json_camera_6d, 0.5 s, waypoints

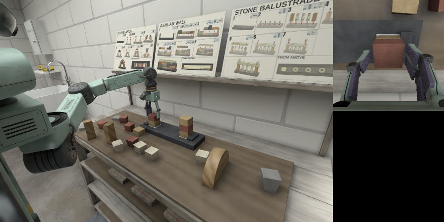R -79 19 994, 6 93 36, -76 -19 62, 68. Base. Camera 498, -7 -93 -37
{"arm": {"position": [-0.079, 0.019, 0.994], "rotation": [-0.645, 0.314, -0.697, -0.762, -0.190, 0.620], "gripper": 0.068}, "base": [0.000, 0.000, 0.000]}

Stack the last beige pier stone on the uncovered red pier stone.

{"arm": {"position": [-0.082, 0.006, 0.987], "rotation": [-0.645, 0.314, -0.697, -0.762, -0.189, 0.619], "gripper": 0.068}, "base": [0.000, 0.000, 0.000]}
